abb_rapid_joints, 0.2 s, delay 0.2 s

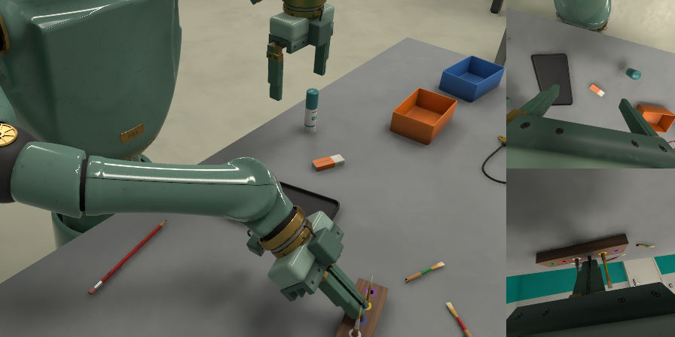R joints 93 19 -95 70 -151 51 -136, 754 -67 45, 74 20 -65, -28 96 -1, 3. L joints 117 41 -88 113 143 -118 112, 465 162 182, 0 0 -100, 0 100 0, 110. Torso joints 218. Camera 918 -437 584, -53 57 -63, 73 68 0
T_ROB_R: MoveAbsJ [93.3,18.5,-95.0,69.6,-151.1,50.7,-136.0], vmax, fine, tool0;
T_ROB_R: g_MoveTo 3.3;
T_ROB_L: MoveAbsJ [117.0,41.3,-88.3,112.9,143.1,-117.8,112.2], vmax, fine, tool0;
T_ROB_L: g_MoveTo 110.0;
Set_torso [218.3];

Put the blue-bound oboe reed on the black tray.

T_ROB_R: MoveAbsJ [95.9,19.1,-94.9,71.1,-149.2,52.8,-137.4], vmax, fine, tool0;
T_ROB_R: g_MoveTo 0.0;
